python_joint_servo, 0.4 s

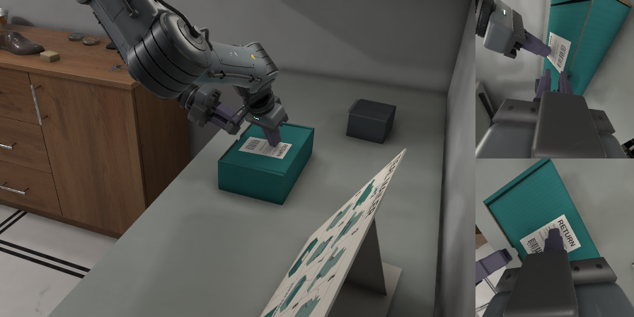R joints 45 27 -93 95 -33 -37 71, 380 19 105, 24 38 -89, 85 -53 0, 0. L joints -41 5 -30 100 19 10 -97, 276 58 116, 90 -20 -38, -37 8 -93, 18. Torso joints 585. Base. Camera 478 -994 670, -16 84 -52, 98 19 0
right.servo_j([0.784, 0.468, -1.618, 1.665, -0.568, -0.653, 1.231])
right.gripper.move(0.000)
left.servo_j([-0.721, 0.085, -0.524, 1.741, 0.329, 0.174, -1.691])
left.gripper.move(0.018)
torso.move(0.585)
base.move(0.000, 0.000, 0.000)

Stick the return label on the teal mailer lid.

right.servo_j([0.801, 0.459, -1.595, 1.604, -0.585, -0.598, 1.212])
left.servo_j([-0.866, 0.272, -0.391, 2.004, 0.271, -0.029, -1.580])
left.gripper.move(0.030)
